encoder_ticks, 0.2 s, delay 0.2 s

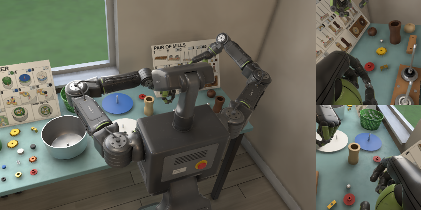R joints 92 58 -80 68 129 -91 -36, 482 -314 218, -37 21 -90, 51 86 0, 24, tips 16 20 106, 17 74 108, 6 44 74, -10 40 66, -22 39 60. L joints 94 19 -88 109 83 -51 52, 369 -126 177, -29 -24 -93, -65 76 1, 2, tips 18 -34 106, 19 -57 108, 6 -45 63, -10 -43 56, -22 -42 51. Torso joints 366. Base. Camera -543 343 1079, 68 -30 -67, -35 -94 6
3097,2712,1136,2825,3518,1012,1634,24,16,20,106,17,74,108,6,44,74,-10,40,66,-22,39,60,3112,2265,1045,3287,2987,1467,2637,2,18,-34,106,19,-57,108,6,-45,63,-10,-43,56,-22,-42,51,366,0,0,2048

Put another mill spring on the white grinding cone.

3096,2712,1136,2826,3518,1014,1634,24,16,19,107,16,74,108,6,44,74,-10,40,66,-21,39,59,3129,2210,1044,3346,2913,1450,2782,0,18,-40,104,20,-50,105,7,-44,63,-10,-43,55,-21,-41,51,367,0,0,2048
